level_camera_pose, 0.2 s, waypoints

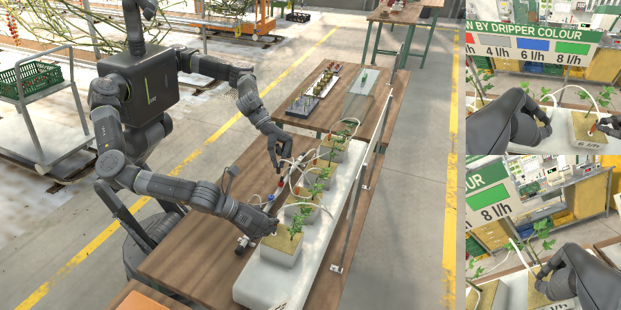R 108 719 733, 62 59 52, 60 6 -80, 0, tips 15 37 125, 17 53 126, 7 44 68, -10 41 61, -22 40 55. L 138 642 905, -7 77 -64, -100 -1 10, 0, tips 15 -36 125, 17 -53 126, 6 -44 68, -10 -41 61, -22 -40 55. Base. Camera 917, -1 56 83, 100 1 0
R527680433562559552560506420000t500500500i500500500m500500500r500500500l500500500 L535661476493577436400499510000t500500500i500500500m500500500r500500500l500500500 B500500500

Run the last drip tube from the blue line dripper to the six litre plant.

R527681433562559552560506421000t501510497i500491497m500500501r500500501l500500501 Lt501490497i501510497m500500501
